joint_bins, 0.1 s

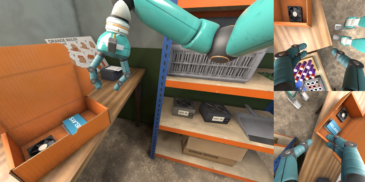R joints 44 52 -18 114 73 -99 -5, 441 -214 161, 7 29 -96, 59 76 27, 36, tips 0 -27 145, 12 26 147, -12 26 147. L joints 68 51 -57 129 71 -92 93, 354 101 142, 6 -11 -99, -99 -11 -4, 67, tips 0 43 145, 12 -42 146, -12 -41 146. Torso joints 458. Base. Head -46 30. Camera 169 -64 309, 60 -62 -50, -72 -70 0

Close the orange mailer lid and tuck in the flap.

129 127 127 127 127 128 127 74 128 128 128 128 128 128 128 128 128 128 128 128 128 128 128 128 137 128 128 128 128 128 128 128 128 128 128 128 127 127 128 128
